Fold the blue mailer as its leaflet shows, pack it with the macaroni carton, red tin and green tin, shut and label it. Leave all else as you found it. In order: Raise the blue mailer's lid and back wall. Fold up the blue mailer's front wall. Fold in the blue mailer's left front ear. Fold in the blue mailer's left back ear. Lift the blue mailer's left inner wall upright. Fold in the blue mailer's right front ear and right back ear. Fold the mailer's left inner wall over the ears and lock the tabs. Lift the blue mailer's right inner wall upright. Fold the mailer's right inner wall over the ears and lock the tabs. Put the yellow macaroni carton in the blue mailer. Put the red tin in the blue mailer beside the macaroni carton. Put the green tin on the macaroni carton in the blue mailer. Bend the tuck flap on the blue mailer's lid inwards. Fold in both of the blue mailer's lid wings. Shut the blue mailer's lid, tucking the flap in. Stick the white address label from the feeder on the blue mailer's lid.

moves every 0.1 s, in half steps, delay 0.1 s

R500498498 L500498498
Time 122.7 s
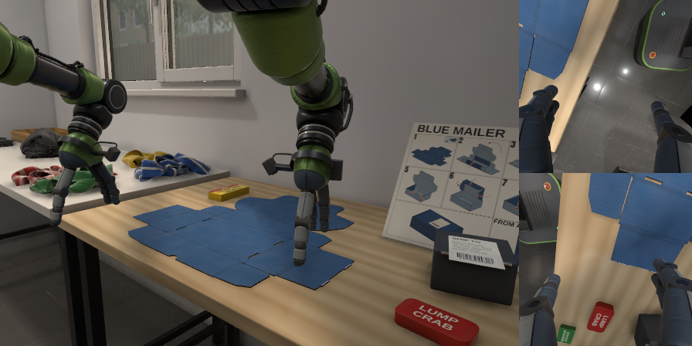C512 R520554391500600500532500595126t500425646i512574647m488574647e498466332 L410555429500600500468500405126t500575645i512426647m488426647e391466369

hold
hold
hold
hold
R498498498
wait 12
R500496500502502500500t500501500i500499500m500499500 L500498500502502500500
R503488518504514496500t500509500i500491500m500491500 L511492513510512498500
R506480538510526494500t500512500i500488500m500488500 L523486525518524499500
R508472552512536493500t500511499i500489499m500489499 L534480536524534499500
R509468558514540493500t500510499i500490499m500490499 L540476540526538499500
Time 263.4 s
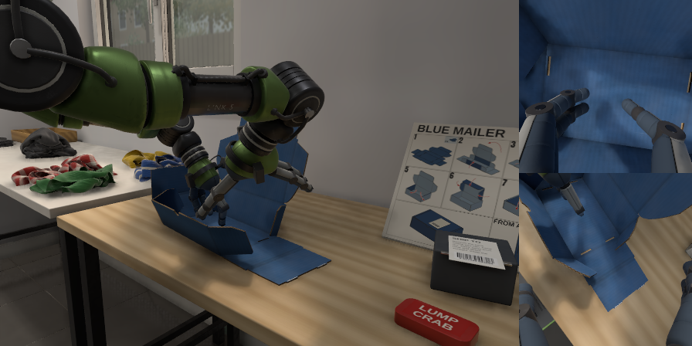C512 R498547416505583556594477525126t500397627i512601629m488603629e443489336 L470571464516595525570507429046t500532646i512469646m488469646e377490422

L498530498
L496522498
hold
hold
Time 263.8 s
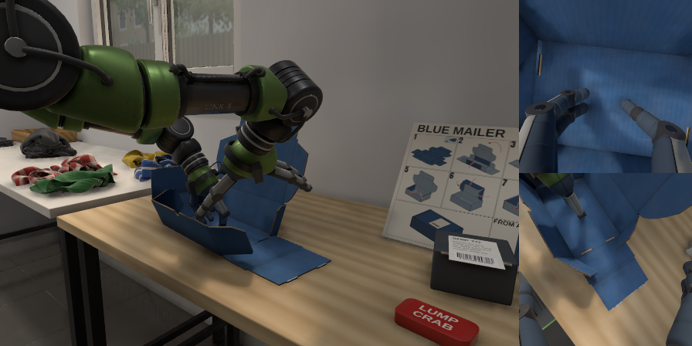C512 R497547415506583556594477525126t500397627i512601629m488603629e443488335 L471574464518595525570506429044t500530645i512469646m488468646e379490423

Lt500503501m500501501
hold
Lt500504502
Lt500504502
Lt500505502
R502500504
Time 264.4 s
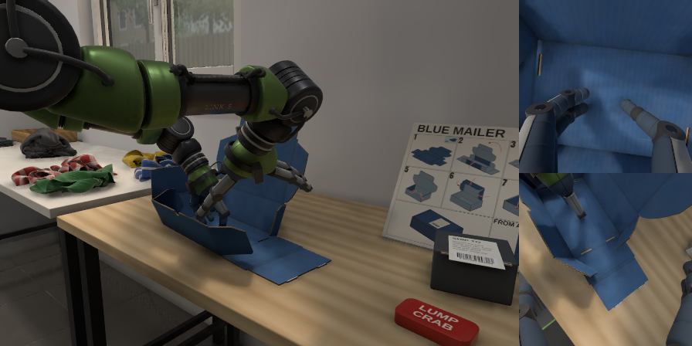C512 R497547415506583556594477525126t500397627i512601629m488603629e443489335 L471574464518595525570506428044t500530645i512469646m488468646e379490423

Lt500506502m500502501
hold
Lt500506502
Lt500507502
Lm500501501
hold
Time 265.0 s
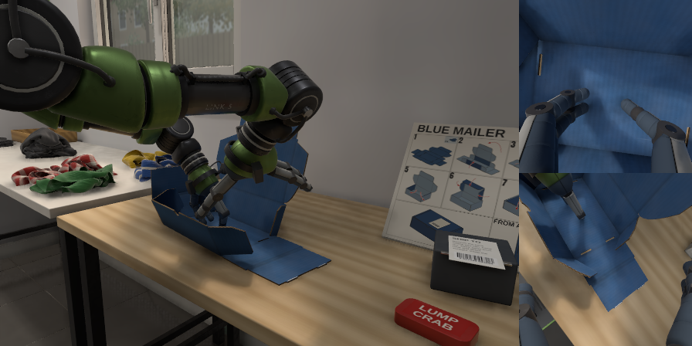C512 R497547416506583556594477525126t500397627i512601629m488603629e444489336 L471574464518595525570506428044t500531645i512469646m488469646e379490423

Lt500507502
Lt500508502
hold
Lm500501501
hold
L496522500502500504500t500509502
hold
Lm500500501
hold
R500522504502500504500
R498558510504498510500 Lt500510502
R497594516505498516500
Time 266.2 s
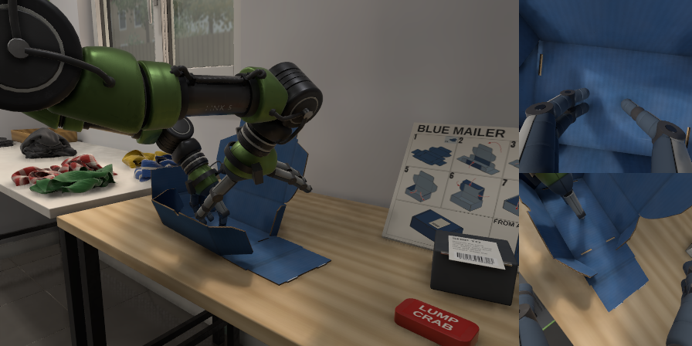C512 R497548416505582556594477525126t500397627i512601629m488603629e444489336 L471574464518595525570506428044t500531645i512469646m488470647e379490423

R497612520507496518500 Lt500510502
R513598533507494516500 Lt500510502
R534568550505490512500 Lt500511502
R555536569504486506500 Lt500511503m500499501
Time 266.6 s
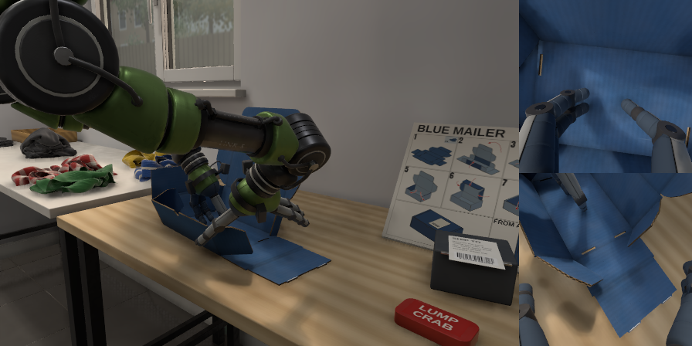C512 R497565420495580560595486527126t500397627i512601629m488603629e450490341 L471574464518595525570506428044t500531645i512469646m488470647e379490423

R567516579504484504500
R560508581504480504500
R547506574504474504500 Lm500499501
R523506563504466504500 Lt500512502
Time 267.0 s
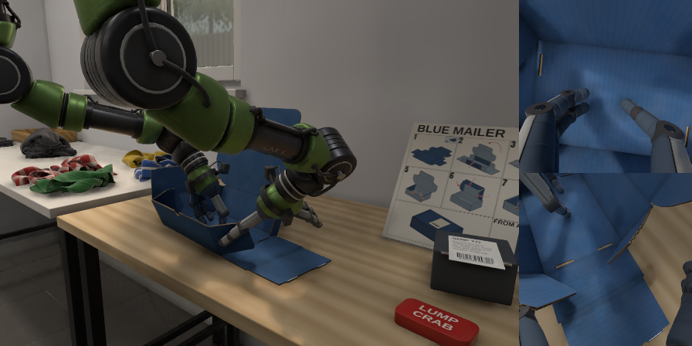C512 R507568432487578561593488536126t500397627i512601629m488603629e466489354 L471574464518595525570505428044t500531646i512469646m488470647e379490423

R502504552504460504500
R484504545504458506500
R476504539504458506500t500502501 Lt500513502m500498501
R469508531506460510500
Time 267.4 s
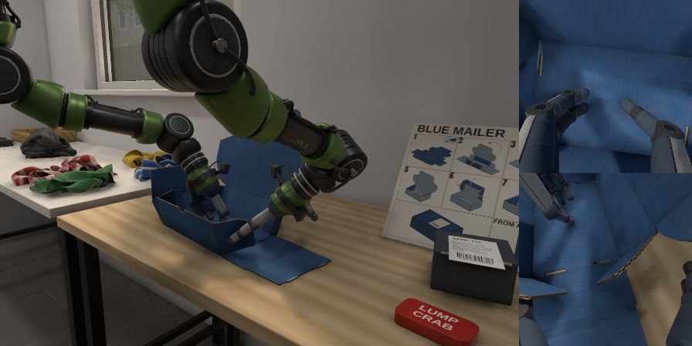C512 R506569441471576558583489555126t500396626i512601629m488603629e480484366 L471574464518595525570506428044t500531646i512469646m488470647e379490423

R461512518509464516500t500502502
R454512502513472521500
R451508486513482521500t500499499 Lt500514501m500498500
R451504480509498516500
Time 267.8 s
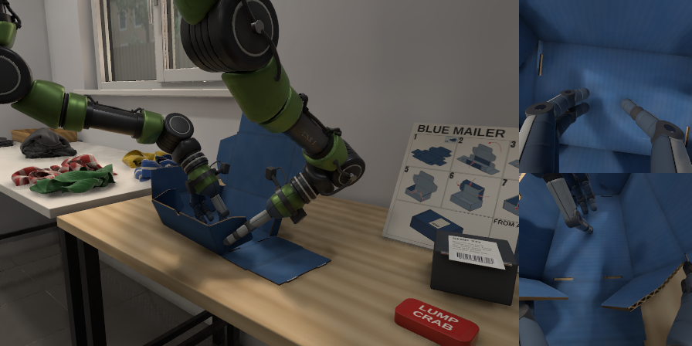C512 R500570443453569555570492571126t500397627i512601629m488603629e489477378 L471574464518595524570505428044t500531646i512469646m488470647e379490423

R456500490506516510500
R464500498504524506500i500501499 Lt500514502
R478498505t500499499
R490498508 Lt500515502m500499501
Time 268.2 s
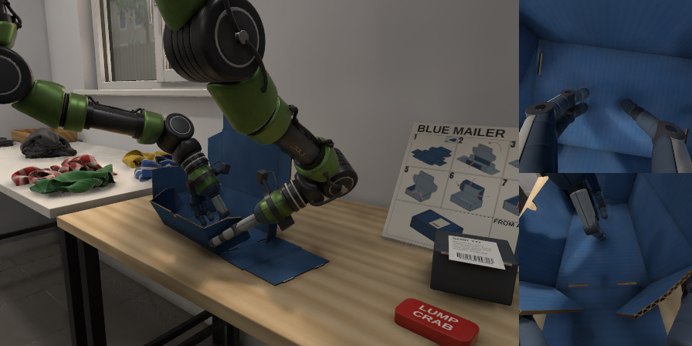C512 R493570441452565559574493567126t500398627i512602629m488603629e485481373 L471574464518595525569506428046t500531645i512469646m488467647e379490423

Ri500502499 Lm500502500
R498498508498508502500
Ri500501499 L494522498m500503500
Lt500516502m500504500
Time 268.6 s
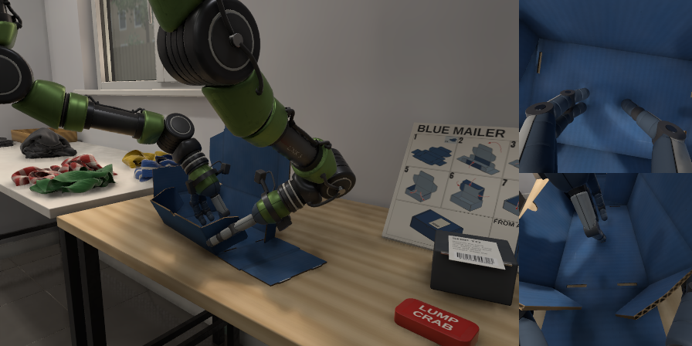C512 R493570441453564560575493566126t500397627i512604627m488603629e483482371 L471574464518595525569506428046t500531645i512469646m488466647e379490423

Rt500499499i500499500
R496500504498506502500 Lm500505500
R494502492500500500500
R493506480502492498500i500501499 Lm500506500
R491508482502496498500
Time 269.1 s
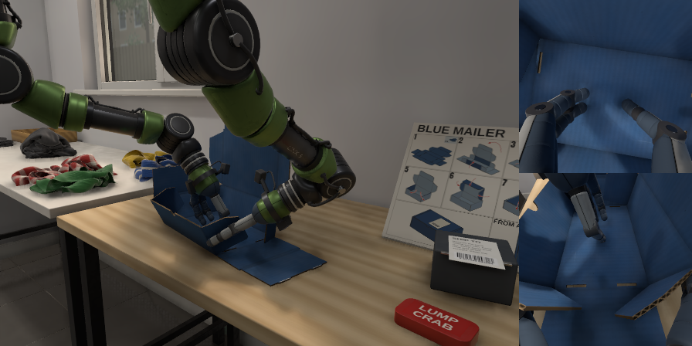C512 R493570441452564560574492567126t500397627i512601629m488603629e483482371 L471574464518595525569506428047t500532645i512469646m488467647e379490423

R490508492500504498500i500502498
R488506505500516498500 Lt500514502m500505500
R485504513500524500500 Lm500505500
R487502511500520500500i500502498 L496522496
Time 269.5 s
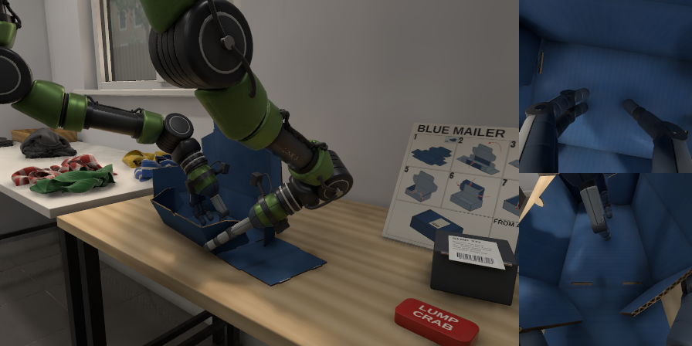C512 R491571439453564561574491566126t500397627i512602629m488603629e480483369 L470574464518595525569506428047t500533645i512469646m488468647e379490423

Lt500513502
Lm500506499
Ri500503498
Lm500506499
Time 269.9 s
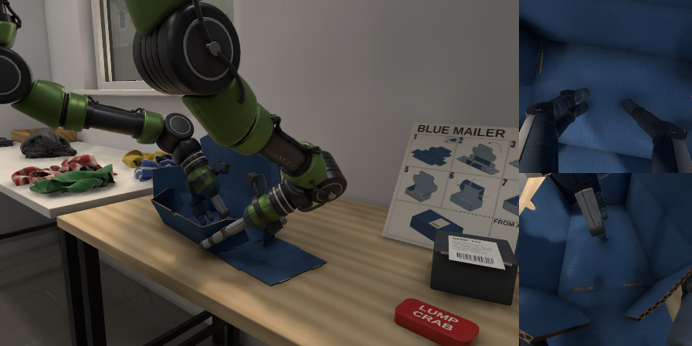C512 R490571440457564564578490561126t500397626i512602629m488603629e477485366 L471574464518595525569506428046t500532645i512469646m488469647e379490423

Lm500503500
Lm500501500
Ri500498502m500492505
R500498508i500497502m500486508 Lm500499500
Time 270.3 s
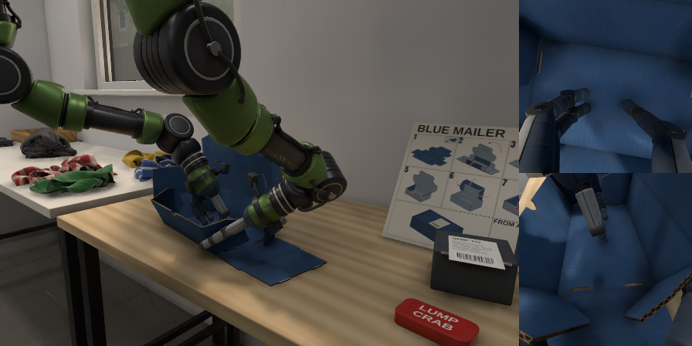C512 R490571440457564564578490562126t500397626i512605626m488602629e477485366 L471574464518595525569505428044t500532645i512469646m488473646e379490423

R502496508m500488508
R502494510498504502500m500489507 Lm500498500
R504494510t500503502i500498501m500502499 Lm500497501
R502492508t500505504i500498501m500502498
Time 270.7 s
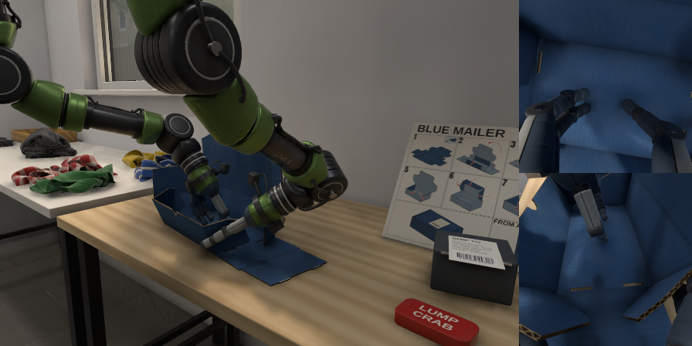C512 R491571440457564564578491562126t500397627i512602629m488590637e477485366 L471574464518595525569505428044t500532645i512469646m488472646e379490423

R502494508 Lt500515502m500497501
Ri500501499m500499500 Lm500496501
Lm500495501
hold
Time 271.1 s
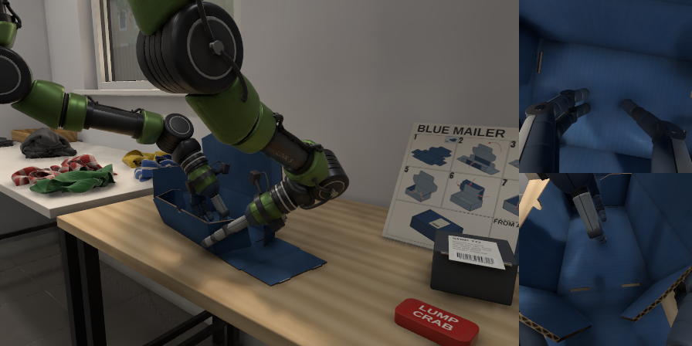C512 R491570440457564564578491562126t500399628i512599631m488591635e478484367 L471574464518595525569505428044t500532645i512469646m488472646e379490423

Lm500494501
Lt500516502
Ri500502499
Lm500495501
hold
Ri500499501
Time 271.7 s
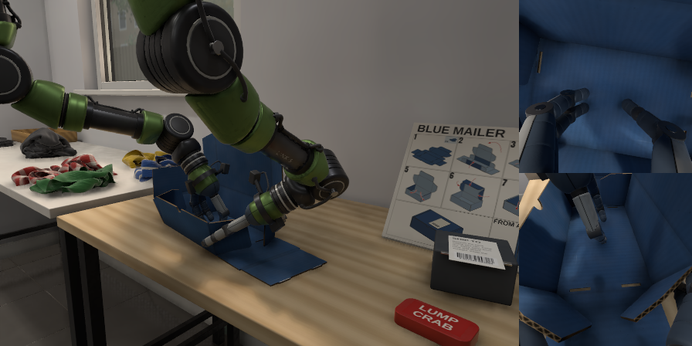C512 R491570440457564564578491562126t500399628i512602629m488591636e478484367 L471574464518595525569505428045t500532645i512469646m488469646e379490423

hold
Ri500498501
R500498506
R502498506
R504498506
R504498504i500501499
R506498504
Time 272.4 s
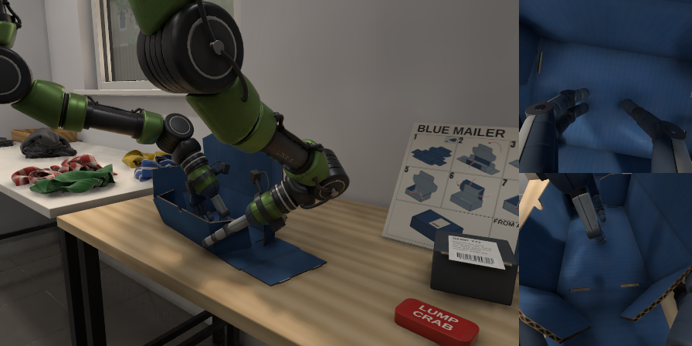C512 R491570441457564564578491562126t500399629i512600630m488591636e478484367 L471574464518595525569505428045t500532645i512469646m488469646e379490423

Ri500499501
hold
hold
Lt500517502
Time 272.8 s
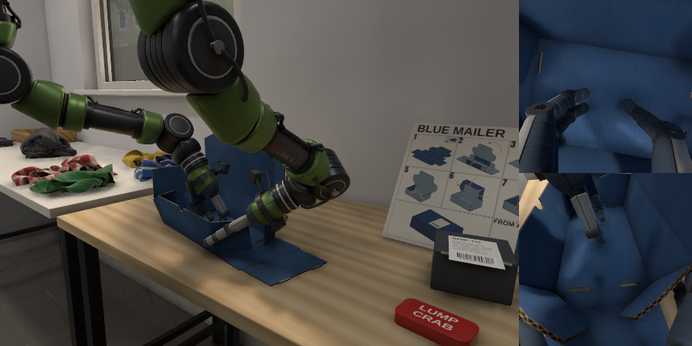C512 R492570441457564564578491561126t500400629i512600630m488591636e478484367 L471574464518595525569505428046t500532645i512469646m488469646e379490423

hold
hold
R502498502498502502500 Lm500496501
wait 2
R502500504t500504503i500497502m500497501
hold
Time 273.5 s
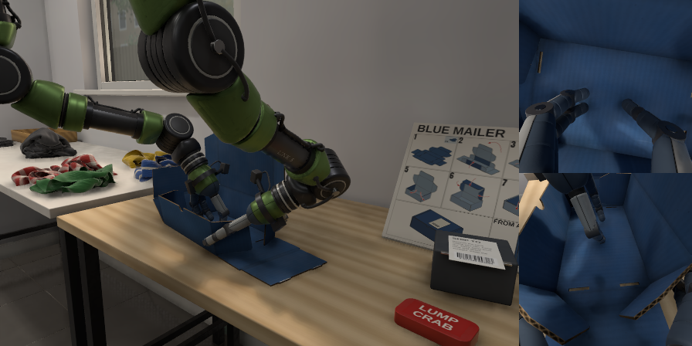C512 R492570441457564564579492561126t500400629i512599631m488591636e478484367 L471574464518595525569505428046t500532646i512469646m488469647e379490423

Rt500504503i500497502m500498501
Lm500497501
hold
hold
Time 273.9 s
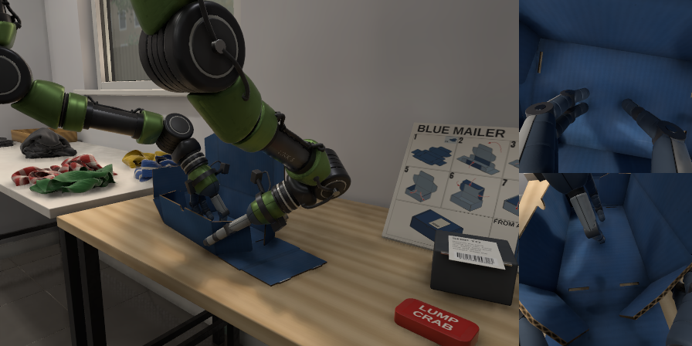C512 R492570441457564564579492561126t500401630i512598632m488588637e479484367 L471574464518595525569505428046t500532646i512469646m488469647e379490423

hold
R500500506
hold
R502500508
Lm500498501
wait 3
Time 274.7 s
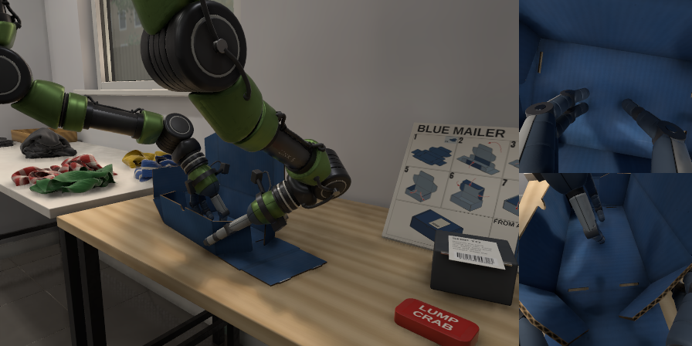C512 R492570441457564564578492562126t500401630i512598632m488588637e479484368 L471574464518595525570506428046t500532646i512469646m488469647e379490423

Lt500516502
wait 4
R502498506
R506498504
R508498504 Lm500499501
R510498502
hold
R508500502
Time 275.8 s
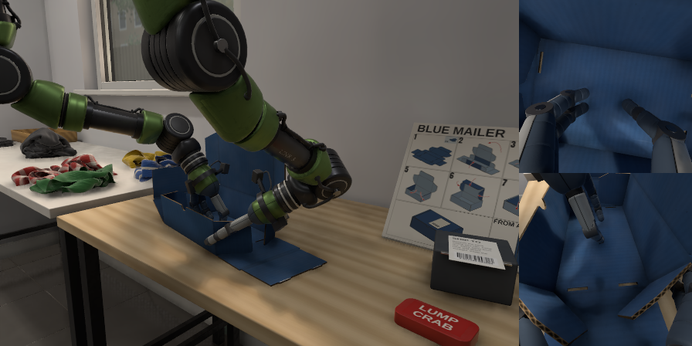C512 R492570441457564564579492561126t500401630i512597632m488588637e479484368 L471574464518595525570506428046t500533646i512469646m488469647e379490423

Rt500504503i500498501m500499501
Lm500498500
Ri500498501 Lt500515502
Rt500505503i500498501m500498501
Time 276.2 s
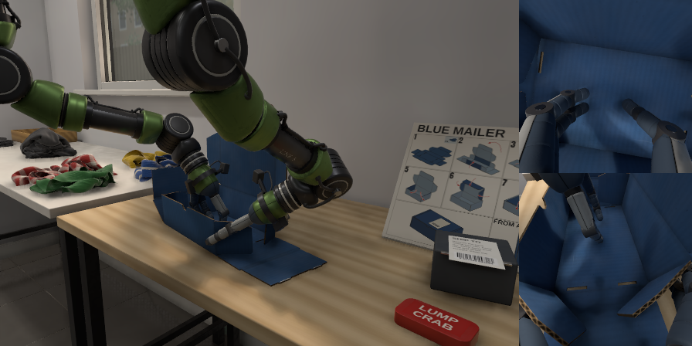C512 R493570441457564564579492561126t500402630i512596633m488587637e480484368 L471574464518595525570506428046t500533646i512469646m488469647e379490423

hold
Rt500505503i500498501m500498501
Rt500503502i500497502m500499501
hold
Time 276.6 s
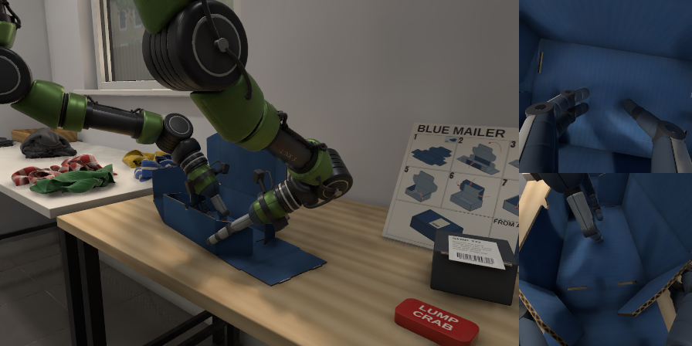C512 R493570441457564564579492561126t500405632i512595633m488586638e480484368 L471574464518595525569505428046t500532646i512469646m488469647e379490423

hold
L496502496
L494476496t500515501
L482438489502500504500
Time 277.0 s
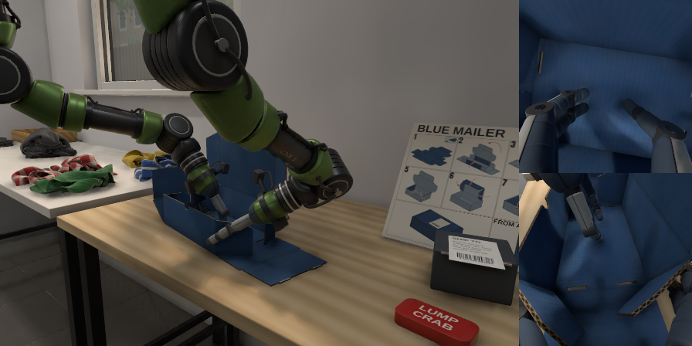C512 R493570441457564564579492561126t500404632i512594634m488585639e480484368 L470574464518595525569505428047t500533646i512469646m488468647e378490423

R502498502t500504502i500496502m500498501 L471398485t500503500m500501500
Rt500505504i500497502m500498502 L453372484502502498500t500490499
Rt500505503i500497502m500497502 L442368493502502496500t500487499
Ri500496502 L435378523502504490500
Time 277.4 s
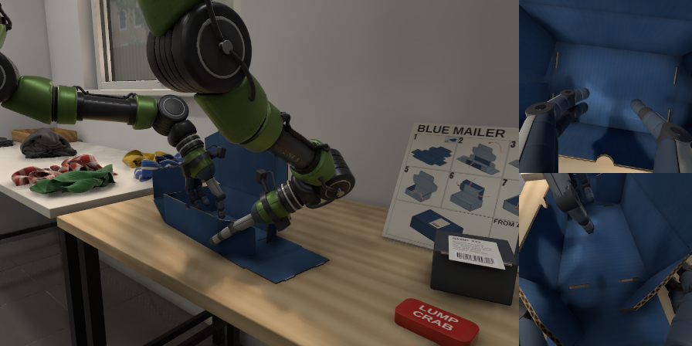C512 R494570441457564564579493561126t500407633i512592635m488584640e480484368 L467561462517595525569507428057t500543647i512469646m488468647e371490419

Ri500495503m500497502 L431394555503508484500t500494499
Rm500498501 L426412581503510482500
L422430595503510484500
Rt500502502m500499501 L417454604498506492500
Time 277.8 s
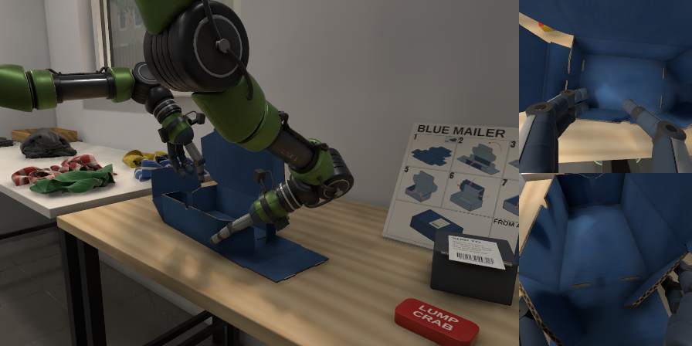C512 R494570441457564564579492561126t500409635i512591635m488581642e480484368 L456543469525593525567502426046t500532646i512469646m488469647e365489412

Ri500496502 L415478610496504498500
L415494614494502504500
Rt500503502i500495503m500498501 L415504616492502506500
L415506618492502508500
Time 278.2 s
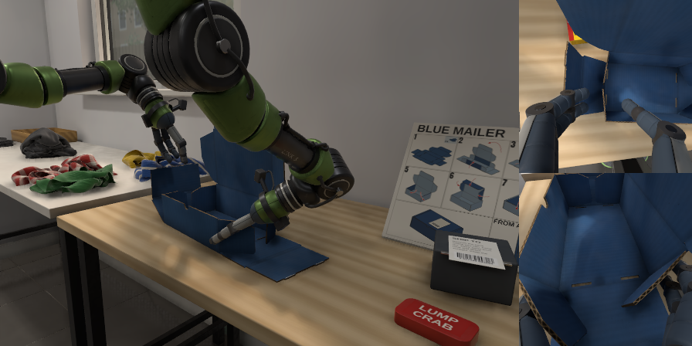C512 R494570441457564564579492561126t500410636i512590636m488581642e480484368 L443537486529593523564498424046t500532646i512469646m488469647e370489413

Ri500496503 L415510614490502508500
Rt500503502m500499501 L428524597490502508500
Ri500497502m500499501 L447542574488502503500
Ri500496502m500498501 L470560545488502501500
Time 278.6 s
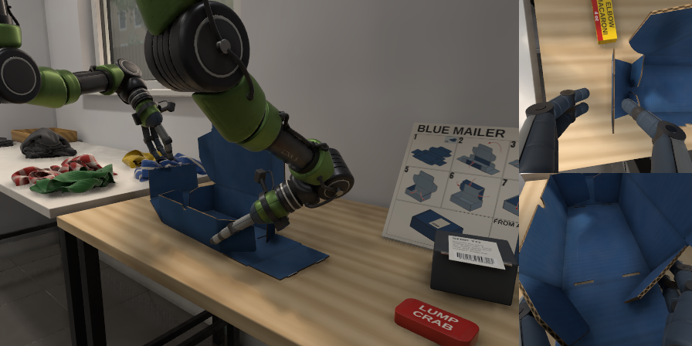C512 R494570441457564564579492560126t500411636i512588638m488579643e480484367 L431538503527595518564496423046t500532646i512469646m488469647e377490427

Rt500503502i500496502 L487570523488502497500
Ri500496502m500498501 L498574508488502497500
L502572502490502496500
Rt500502501i500497502 L502550500492502498500
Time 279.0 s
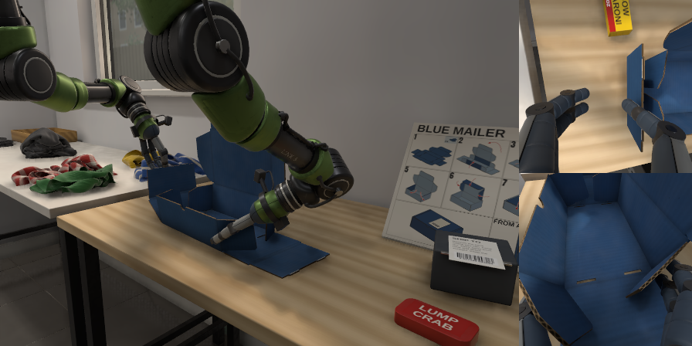C512 R494570441457564564579492561126t500414638i512585639m488577644e479484367 L426550511528596509562490422046t500532646i512469646m488469647e379489436

Ri500497502m500498501
Ri500497502
Rt500502501i500497502
Rt500503502i500495502m500497501
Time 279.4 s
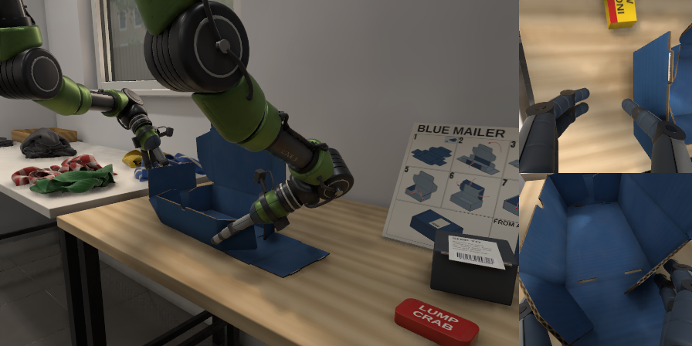C512 R494570441457564564579492561126t500414639i512584640m488576645e479484367 L426556511529596506561486422046t500532646i512469646m488469647e379488439

Ri500495502
Rt500503502i500496502m500498501 L500500498
Rt500506503m500498501
Rt500507503i500497502m500497501
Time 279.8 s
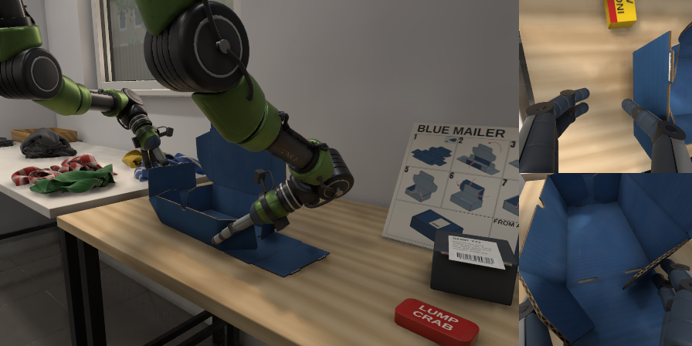C512 R494570441457564564579492561126t500416640i512581642m488573646e479484367 L426556511529596506561486422046t500532646i512469646m488469647e379488439

Rt500507504i500496503m500496502
Rt500506503i500495503m500496502
Rt500513506i500487506m500489502
Rt500513505
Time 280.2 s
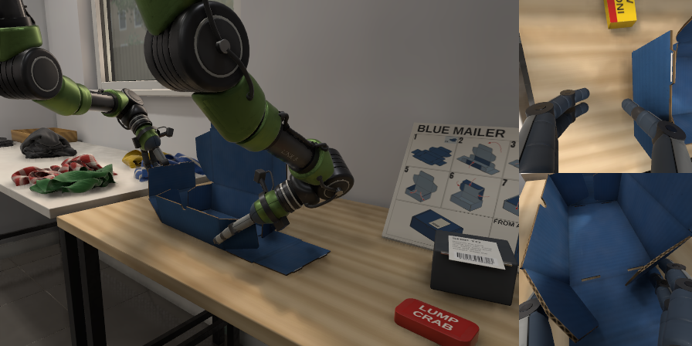C512 R494570441457564564579492561126t500422643i512579644m488570648e479484368 L426557511529596506561486422046t500532646i512469646m488469647e379488439

Rt500510504
Rt500505502m500497499
Rt500501500i500498500m500500499
Rt500498499i500500499m500502499
